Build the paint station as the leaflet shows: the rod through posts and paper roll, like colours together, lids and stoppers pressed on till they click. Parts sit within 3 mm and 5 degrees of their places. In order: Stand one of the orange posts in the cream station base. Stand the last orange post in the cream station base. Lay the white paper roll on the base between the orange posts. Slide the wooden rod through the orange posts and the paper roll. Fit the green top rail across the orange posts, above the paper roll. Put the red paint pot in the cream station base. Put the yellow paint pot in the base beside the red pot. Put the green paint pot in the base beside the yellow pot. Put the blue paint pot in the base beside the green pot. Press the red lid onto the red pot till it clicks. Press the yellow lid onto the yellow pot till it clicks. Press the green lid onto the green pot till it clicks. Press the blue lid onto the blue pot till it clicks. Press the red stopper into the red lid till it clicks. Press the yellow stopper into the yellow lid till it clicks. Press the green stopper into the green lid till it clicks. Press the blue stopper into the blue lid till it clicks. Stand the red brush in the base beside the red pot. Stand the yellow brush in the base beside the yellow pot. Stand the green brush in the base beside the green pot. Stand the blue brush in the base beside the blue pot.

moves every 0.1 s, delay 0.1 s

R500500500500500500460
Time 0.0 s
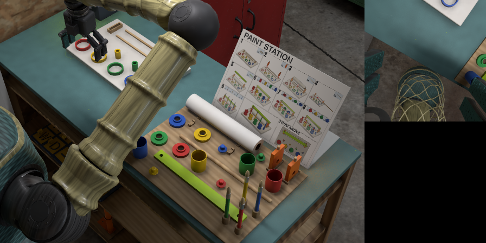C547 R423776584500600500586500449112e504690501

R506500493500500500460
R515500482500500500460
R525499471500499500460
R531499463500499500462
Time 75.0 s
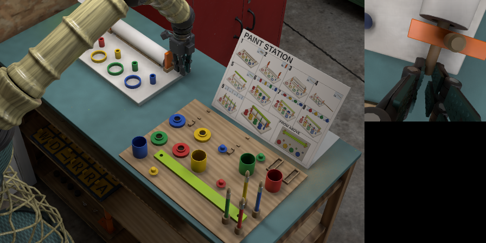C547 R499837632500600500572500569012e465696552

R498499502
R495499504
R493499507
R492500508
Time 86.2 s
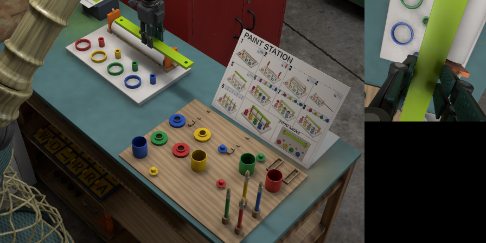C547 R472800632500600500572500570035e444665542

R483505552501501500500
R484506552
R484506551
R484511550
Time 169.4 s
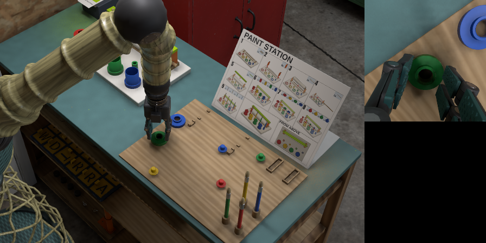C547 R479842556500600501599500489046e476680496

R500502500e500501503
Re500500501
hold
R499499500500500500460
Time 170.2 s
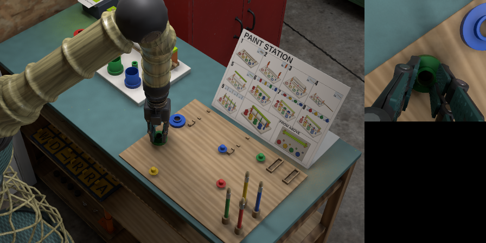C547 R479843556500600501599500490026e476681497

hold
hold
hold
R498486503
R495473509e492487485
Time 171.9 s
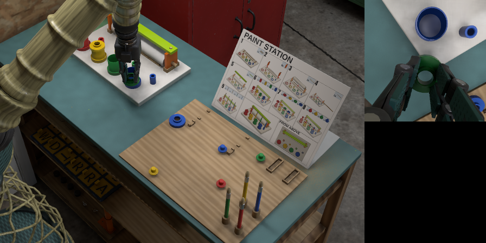C547 R453819606500600500599500490026e461672524

R476490546e487504532
R475490546e486505532
R475491547e486506532
R477493545e486508532
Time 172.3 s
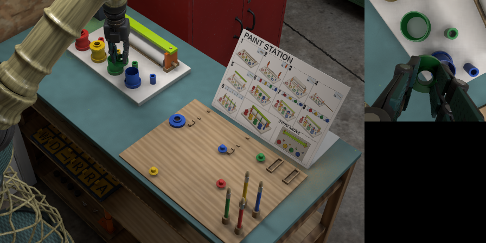C547 R441814629500600500599500490026e454674542

R482502535e489510528
R488509522e493510521
R494508510
R498503503
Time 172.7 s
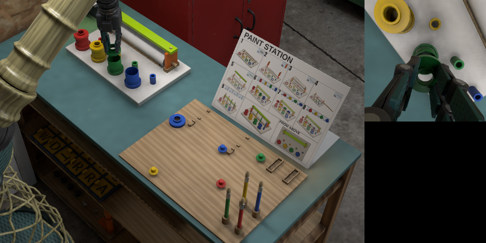C547 R436816640500600500599500489026e451678551

hold
hold
hold
R501500500
R502500499
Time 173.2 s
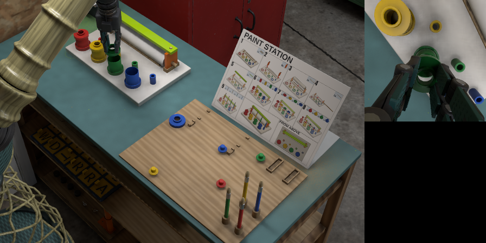C547 R436816640500600501599500490026e451678552

hold
hold
hold
R499509500
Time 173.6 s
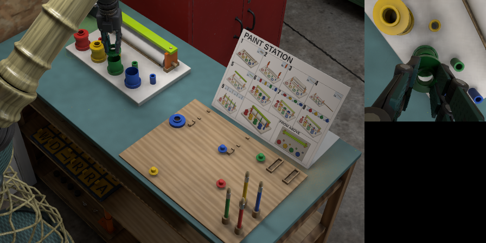C547 R436816639500600501599500490026e451678551

R500519500
R500520500
R500514501
R499510500
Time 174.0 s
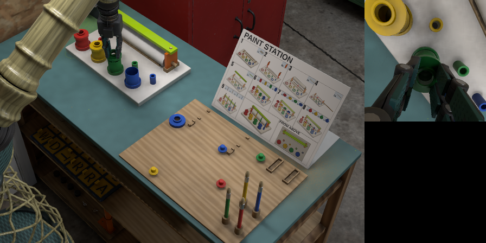C547 R436823640500600501599500490026e451681555

R499509500
R500506500
R500502500
hold
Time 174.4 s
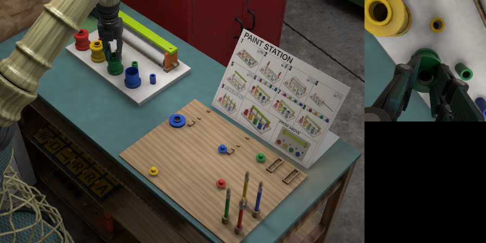C547 R436826640500600501599500490026e450682557

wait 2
R500508500e503506504
R500513500e503509507
R500514500e502508506
hold
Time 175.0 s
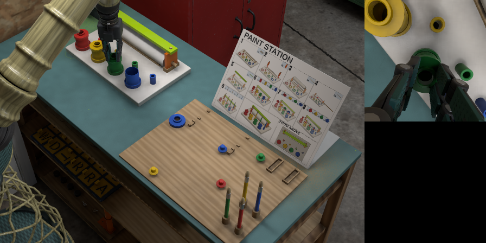C547 R436826640500600501599500490026e451683557

hold
hold
R500507500
R500501500
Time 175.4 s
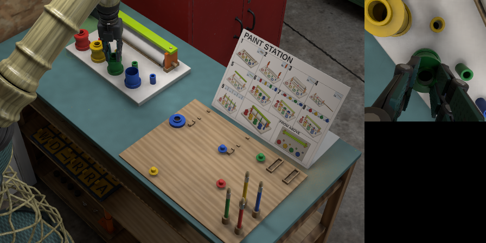C547 R436826640500600501599500489026e451683557

R500499500
R499498500500500500520
R500497499
hold
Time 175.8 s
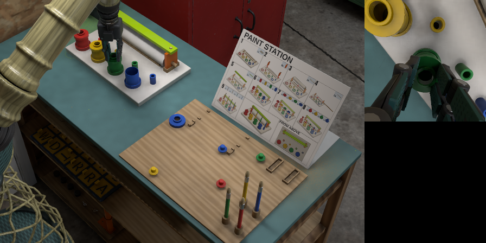C547 R436826640500600501599500490036e451682557

R500499500
hold
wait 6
R499500501
hold
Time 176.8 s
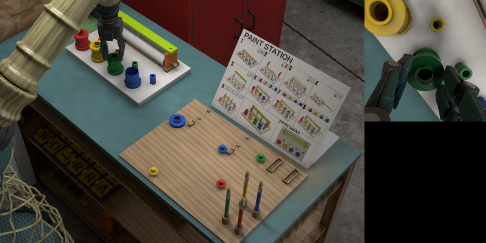C547 R436825640500600501599500490046e451682556

hold
R499500500
hold
R500498499
R504488495500498500500
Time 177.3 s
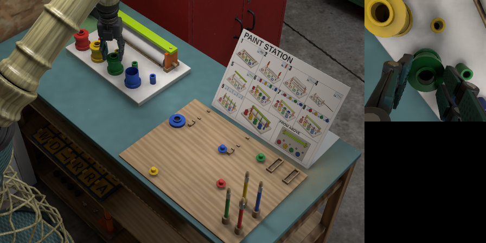C547 R436825640500600501599500490046e451682557

R510479490500495500500
R521482478500491500500e518493468
R530492466500487500500e527499461
R536501461500485500500e530503459
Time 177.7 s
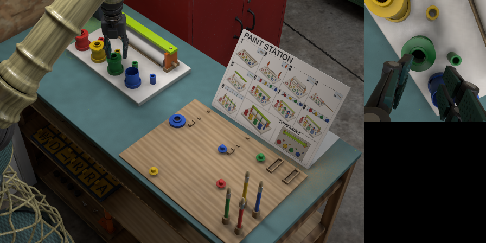C547 R444819631500600501600500502046e458679544

R537505461499485500500e529506460
R536507462499485500500e527508461
R535507462500485500500e525508460
R536506460500485500500e523508458
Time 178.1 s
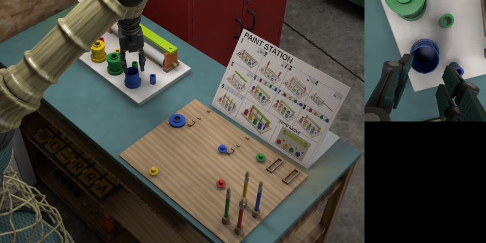C547 R458821616500600501598500522046e467681530

R536506460499485500500e522510457
R536506461499485499500e520512457
R535507462500485499500e518512456
R535507462500485500500e517512456
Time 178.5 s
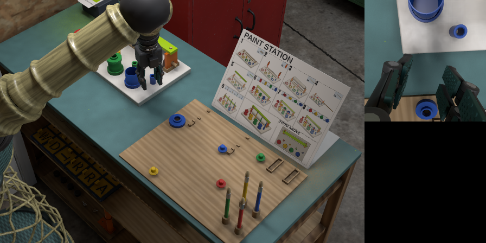C547 R473824599500600501590499544046e477685511

R536506462500485500500e515513456
R536507462499485499500e513515457
R534510464499486499500
R525514472500490500500
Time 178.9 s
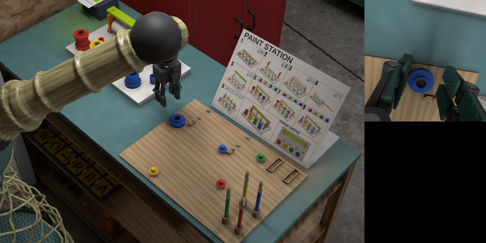C547 R488827582500600501578499563046e483692492

R515516483500493500500
R507511493
hold
R499500500
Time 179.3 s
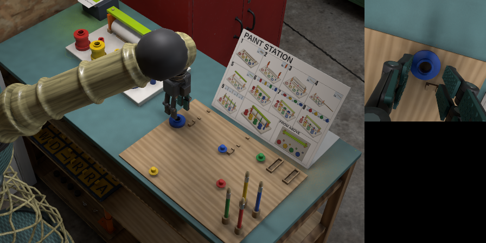C547 R495832575500600501572499569046e486697484

hold
R500501500
R500509501
R499517501
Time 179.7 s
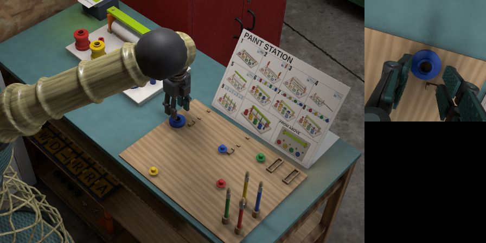C547 R495833575500600501572499569046e486697484

R499520501e505510509
R500519501e505510508
R500514500e504508506
R500508500e502504504
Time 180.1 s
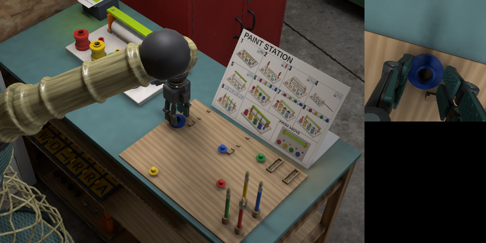C547 R495841575500600500572500569046e488701488

R499504500e501502502
Re500501501
hold
R500499501500500499460
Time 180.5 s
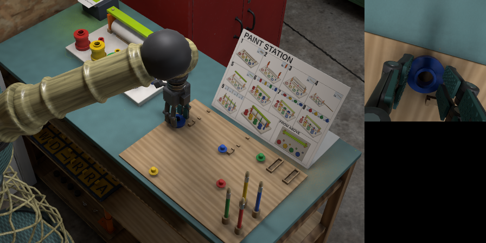C547 R495843575500600501572499569046e489702489

R500499501500500500460
R500499500500500500460
R500500499500500500473
hold
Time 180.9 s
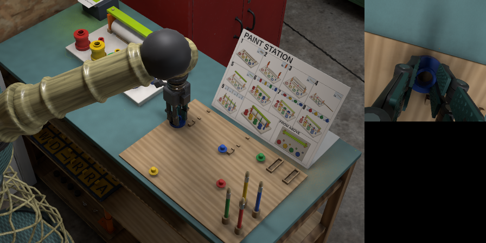C547 R495843575501600501572499569026e488702489

hold
hold
R497485503
R493471507e493485494
R483463517e490481503
